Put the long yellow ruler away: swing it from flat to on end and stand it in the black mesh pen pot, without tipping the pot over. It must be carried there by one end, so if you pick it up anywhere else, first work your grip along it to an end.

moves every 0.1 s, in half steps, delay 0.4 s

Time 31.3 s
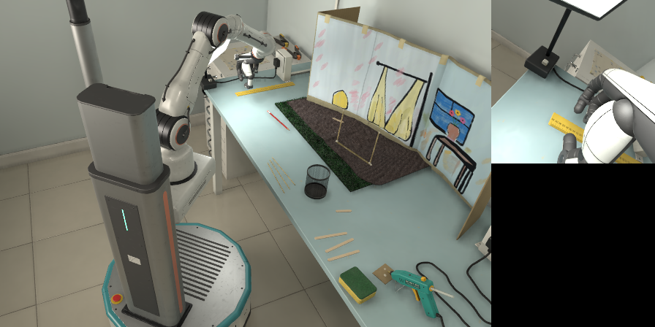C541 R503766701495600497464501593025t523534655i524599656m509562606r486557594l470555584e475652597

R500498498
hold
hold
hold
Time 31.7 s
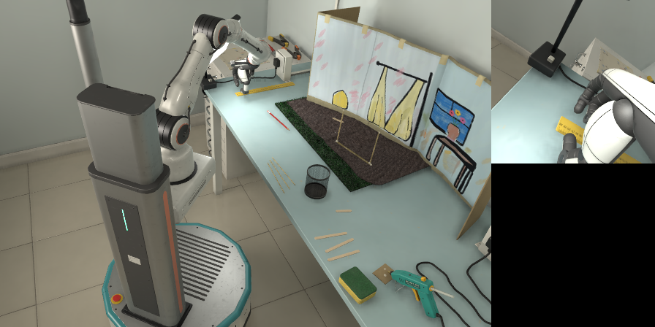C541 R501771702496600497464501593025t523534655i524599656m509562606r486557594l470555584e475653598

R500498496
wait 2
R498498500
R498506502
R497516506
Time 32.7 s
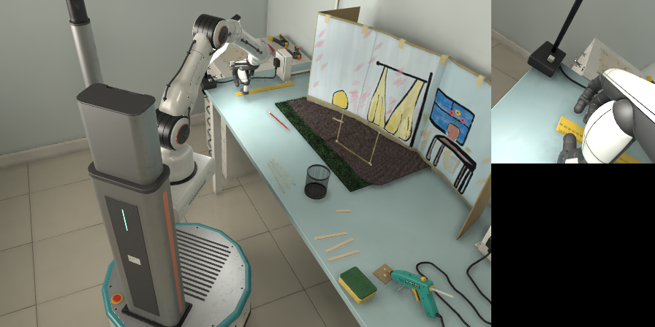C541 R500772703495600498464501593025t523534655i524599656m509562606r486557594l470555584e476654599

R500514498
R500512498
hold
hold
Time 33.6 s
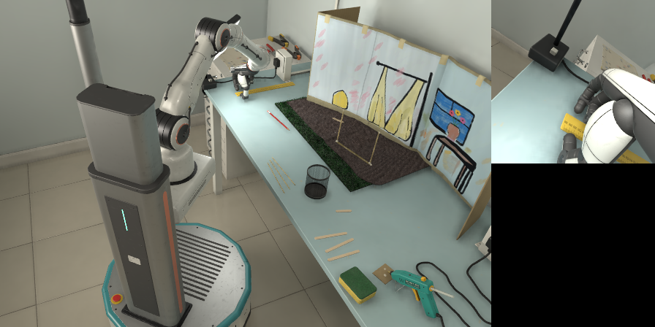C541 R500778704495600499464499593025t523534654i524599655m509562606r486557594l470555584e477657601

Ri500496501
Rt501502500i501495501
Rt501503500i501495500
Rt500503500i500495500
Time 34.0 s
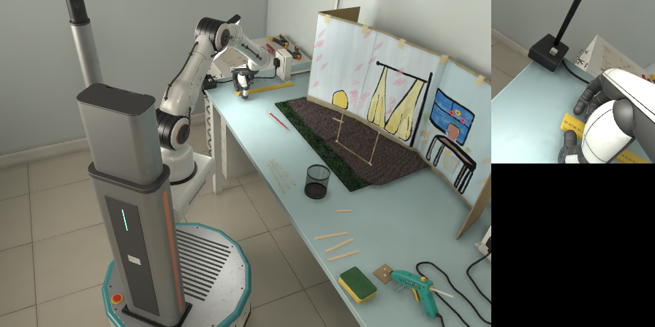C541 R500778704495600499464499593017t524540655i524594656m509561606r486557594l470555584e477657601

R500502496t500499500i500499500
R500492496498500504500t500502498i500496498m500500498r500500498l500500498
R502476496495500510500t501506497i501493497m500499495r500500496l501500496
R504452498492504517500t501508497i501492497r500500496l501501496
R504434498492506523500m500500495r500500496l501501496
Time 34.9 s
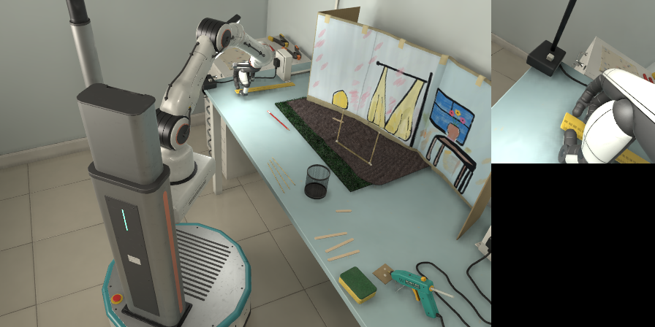C541 R500771704486599495466500594013t524541655i525590656m509561601r486557590l470556580e479657600

R509418495490516537500m500500496r499501496l500501497
R507424493493516535500m500501496r499501497l500501497
R507424493495516536500
R507430491495516536500m500502498r500502498l500501499
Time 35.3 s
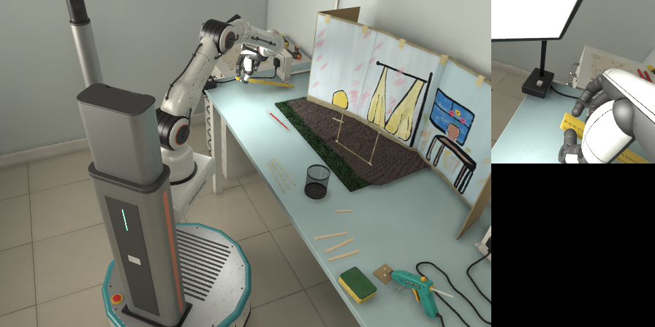C541 R500753704462592491475500597013t524541655i525590657m509561595r486558584l470557576e483659599

R507436489494516538500
R507438489496514538500
R507444489498514538500m500501499r499502499
R505448488498514538500
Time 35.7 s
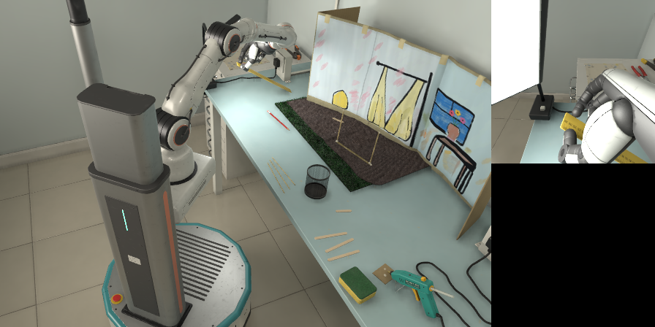C541 R501736702439579492487500599013t524541655i525590657m509562590r486558581l469559573e487659596

R505454486500512538500
R505458486501510536500
R505464486502510538500
R503470486502510538500
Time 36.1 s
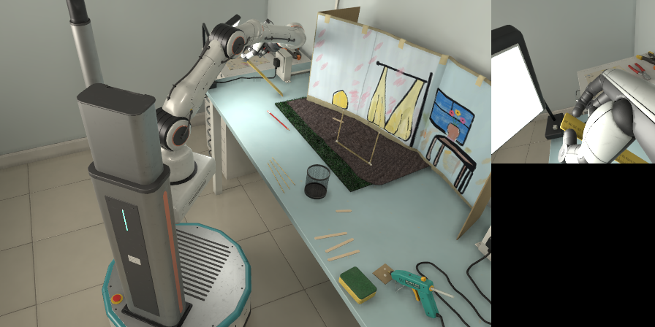C541 R502722701419559499499500600014t524541655i525590657m509564589r485561580l469559572e490660594

R503474488502508538500
R503474488504508539500
R504472484505510535500
R504464478503512530500
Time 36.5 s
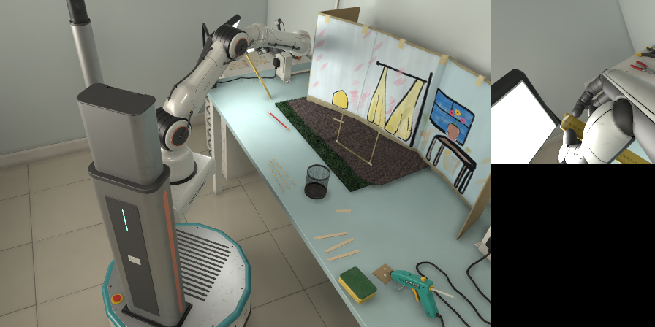C541 R502712699406534507507500600014t524541655i525590657m509564589r485561579l469559572e493660591

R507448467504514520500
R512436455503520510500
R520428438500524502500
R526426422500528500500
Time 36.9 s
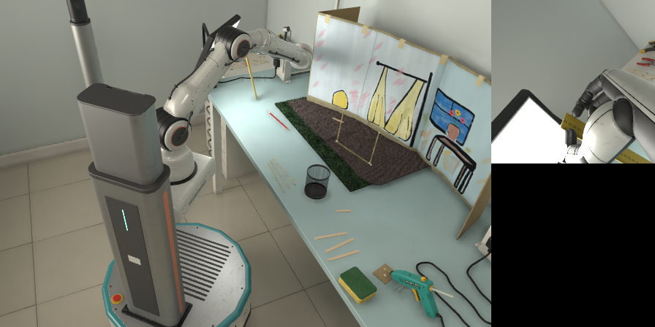C541 R503704696401507515515500599014t524541655i525590657m509564589r485561579l469559572e493658589

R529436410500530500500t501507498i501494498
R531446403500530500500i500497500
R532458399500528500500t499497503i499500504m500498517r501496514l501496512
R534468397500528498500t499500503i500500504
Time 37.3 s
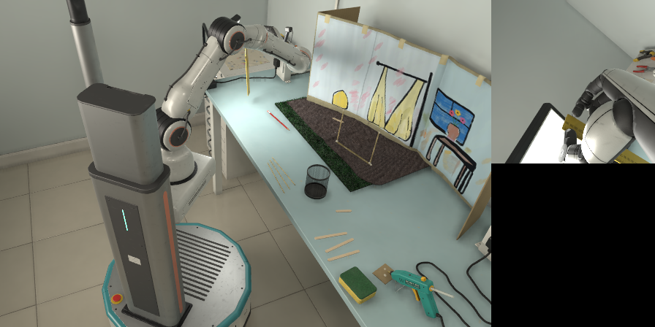C541 R507690686405500532532500595003t525548653i526582654m509564589r485561579l469559572e485643575

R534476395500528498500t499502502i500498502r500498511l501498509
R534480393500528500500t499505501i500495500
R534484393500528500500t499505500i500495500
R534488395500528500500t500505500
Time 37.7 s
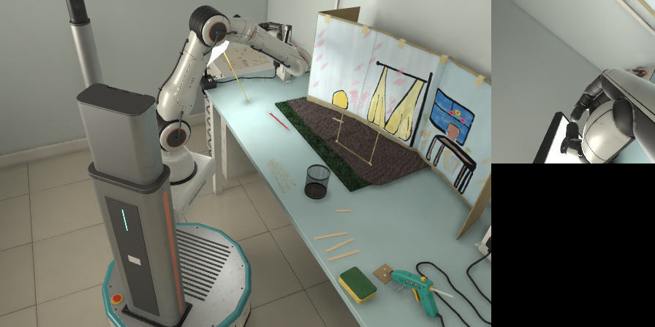C541 R514680669414500552552500586000t525552652i526579655m509562593r486559583l469558576e475632561

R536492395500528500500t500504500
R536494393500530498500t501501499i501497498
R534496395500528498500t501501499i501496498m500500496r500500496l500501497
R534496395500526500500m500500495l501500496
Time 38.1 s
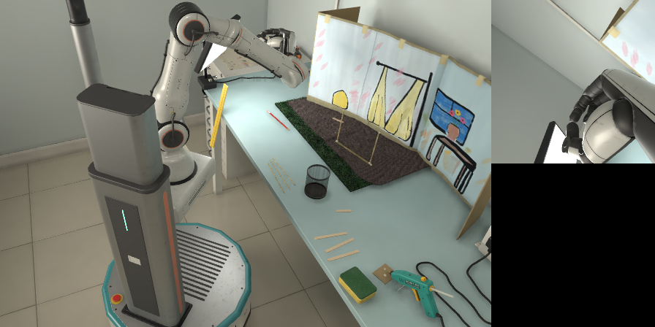C541 R524675643431500573573500569000t524556655i526576657m509562605r486557594l470555585e459625546

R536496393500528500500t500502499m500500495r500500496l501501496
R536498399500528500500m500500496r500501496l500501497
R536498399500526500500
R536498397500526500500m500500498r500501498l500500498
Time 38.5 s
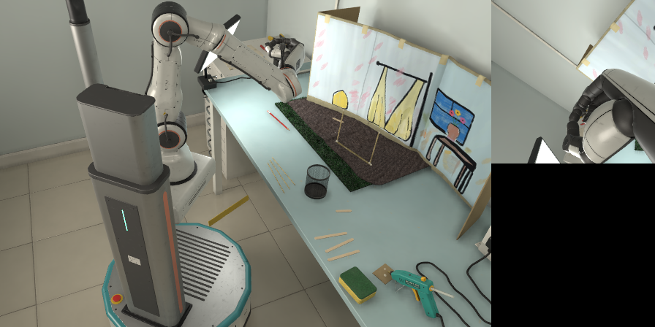C541 R533674620451500587587500549000t525557655i527574657m509562603r486557592l469556583e448624541

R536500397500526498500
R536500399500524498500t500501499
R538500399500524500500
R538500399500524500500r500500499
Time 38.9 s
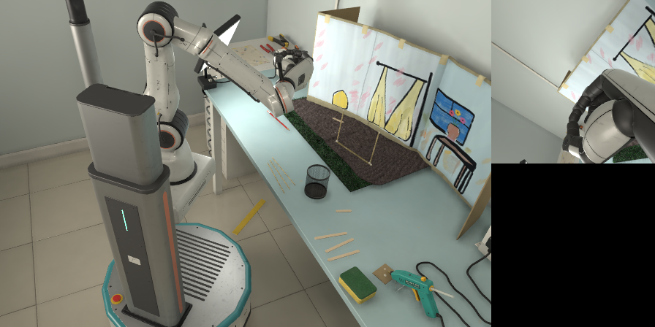C541 R541674601469500595595500531000t524557654i527574657m509562598r486558587l469557579e443623541

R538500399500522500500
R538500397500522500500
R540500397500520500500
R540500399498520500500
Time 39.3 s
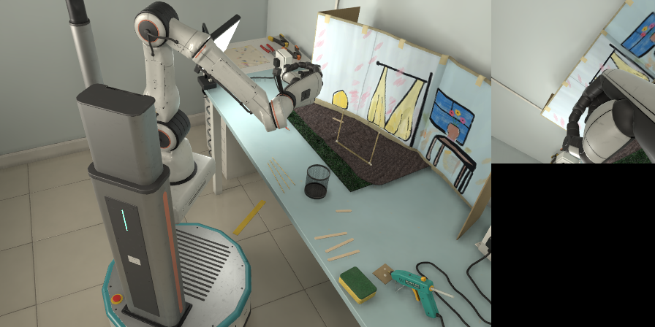C541 R551674575491500600600500509000t524556654i527574657m509562597r486558586l469557578e443623540

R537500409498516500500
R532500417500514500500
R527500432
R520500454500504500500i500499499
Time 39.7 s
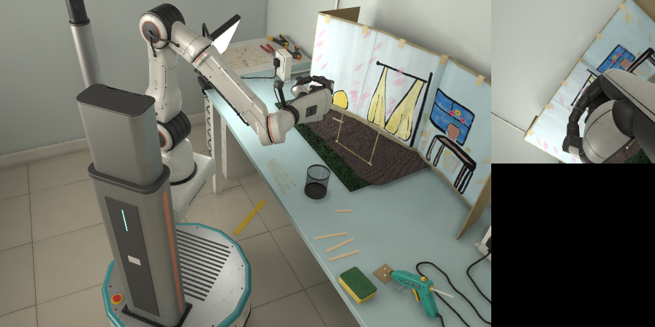C541 R560674552507500600600500493000t524556654i527574657m509562597r486558586l469557578e449624536

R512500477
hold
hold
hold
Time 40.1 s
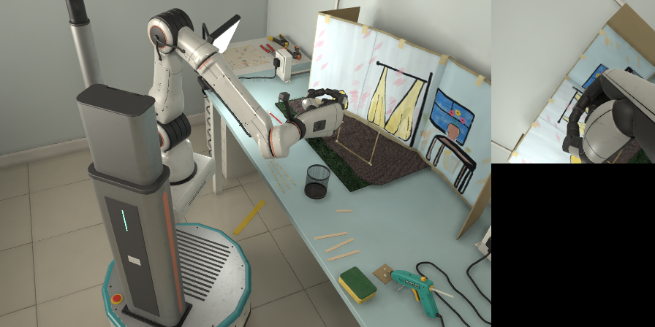C541 R567674536515500599599500485000t524556654i527574657m509562597r486558586l469557578e455625531

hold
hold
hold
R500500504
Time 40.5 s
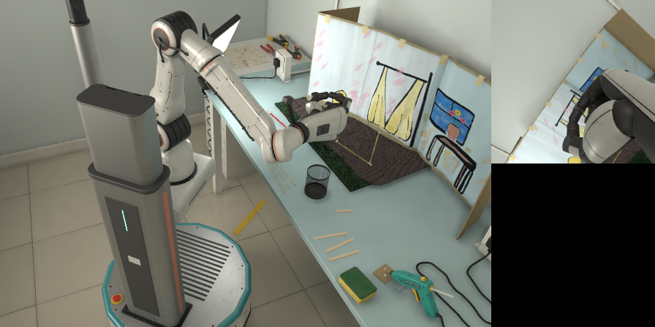C541 R568674534515500599599500485000t524556654i527574657m509562597r486558586l469557578e455625530

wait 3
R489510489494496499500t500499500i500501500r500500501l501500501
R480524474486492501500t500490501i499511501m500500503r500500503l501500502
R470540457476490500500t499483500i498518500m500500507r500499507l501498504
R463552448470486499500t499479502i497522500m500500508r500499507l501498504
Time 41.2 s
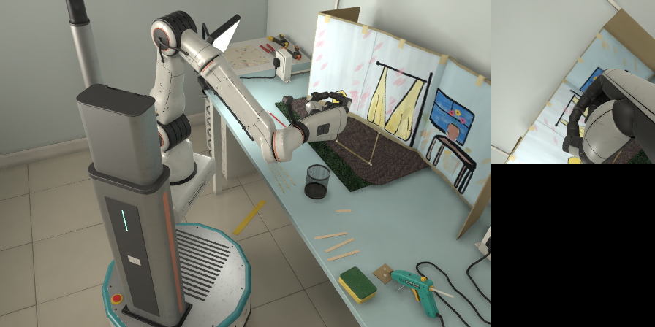C541 R568674534515500599599500485000t524556654i527574657m509562597r486558586l469557578e455625530

R461556444468482499500i497515500m500500503r500500503l500499503
R459558442468482499500t500493501i499508500m500500502r500500501l500500502
R459558444468482499500t500499498l500501502
R459556446466482501500i500500499
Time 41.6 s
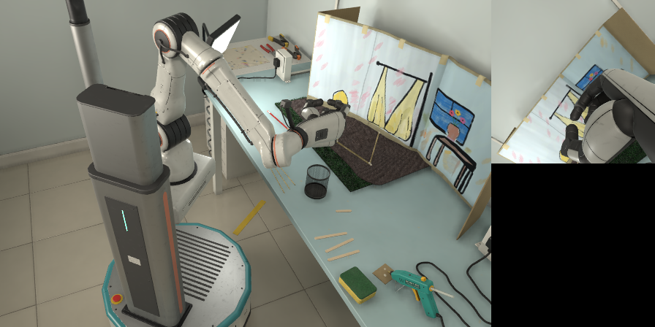C541 R563681527510513599599498490011t524543655i525589657m509562602r486557591l470555581e458626526

R459558446466482501500t500501499
R459558446466482499500
R459558446466482499500
R457558446466482501500
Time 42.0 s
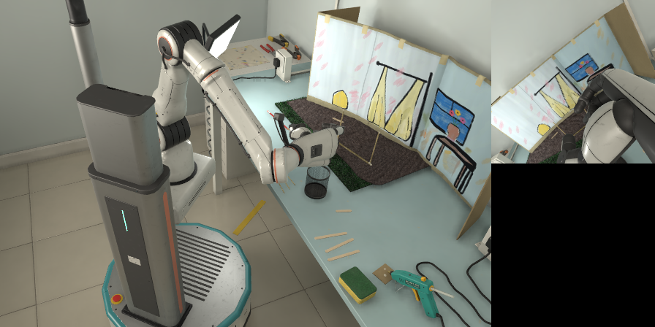C541 R553695514498536593600497503027t523533655i524600657m509562606r486557593l470555584e461629519

R457560448466482501500
R459560448466482501500
R459558450468482501500
R459558450466482499500
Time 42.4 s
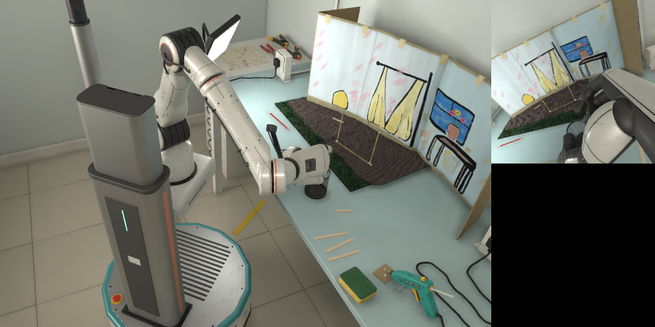C541 R544709501488557581599499516026t523534654i523600656m509562606r486557593l470556585e462630514

R459558450466482499500
R457560450466482501500
R456560452466482501500
R456560452466484499500
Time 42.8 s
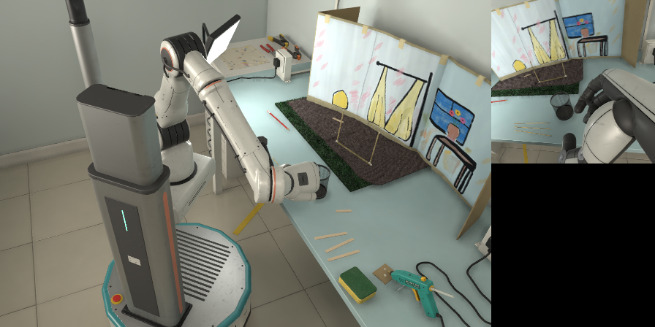C541 R535722490479573565596504526025t523534654i523600656m509562606r486557593l470556585e463631511

R457560450466484499500
R456560452466482501500
R458560452466482501500
R458560452466484499500
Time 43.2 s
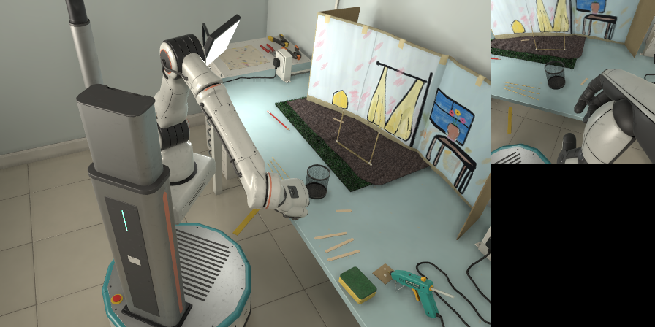C541 R525737476472587540592512538025t523534654i523600656m509562606r486557593l470556585e462632510

R465546463472488497500
R476532476480490500500
R489516489488494501500
hold
